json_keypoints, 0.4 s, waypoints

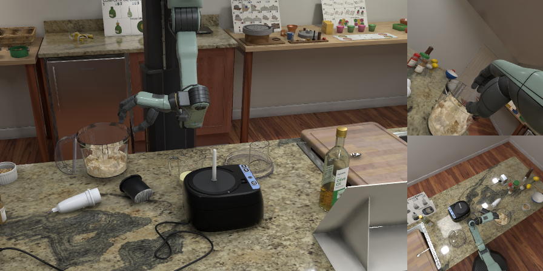R 428 -375 210, -30 -57 -76, -37 -67 65, 37, tips 20 28 148, 27 84 150, 5 85 150, -16 85 145. Base. Camera 1835 -788 873, -80 40 -44, 44 90 1
{"arm": {"points": [464.6, -306.8, 301.9, 438.6, -355.9, 191.8, 417.6, -394.4, 228.8], "thumb": [19.5, 27.9, 148.4], "index": [27.1, 84.2, 150.0], "middle": [5.3, 84.6, 149.9], "ring": [-16.1, 85.1, 145.5]}, "base": [0.0, 0.0, 0.000]}

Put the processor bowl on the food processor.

{"arm": {"points": [459.5, -315.2, 218.4, 433.3, -364.2, 108.2, 412.3, -402.8, 145.4], "thumb": [19.6, 27.7, 148.4], "index": [27.1, 84.2, 149.9]}, "base": [0.2, 0.0, 0.000]}
